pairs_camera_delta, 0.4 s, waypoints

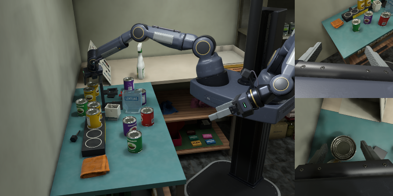R -345 -105 1760, -18 57 80, 90 -23 37, 83. L 238 51 964, -80 38 46, 42 -19 89, 110. Base. Camera 766, -4 -90 -44

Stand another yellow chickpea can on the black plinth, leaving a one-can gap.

R: position x=-1 y=+37 z=+23 rotation rx=+0.0 ry=-0.1 rz=+0.1 | L: rotation rx=+0.0 ry=+0.0 rz=+0.1 | base forward=+0 left=+0 turn_left=+0.0
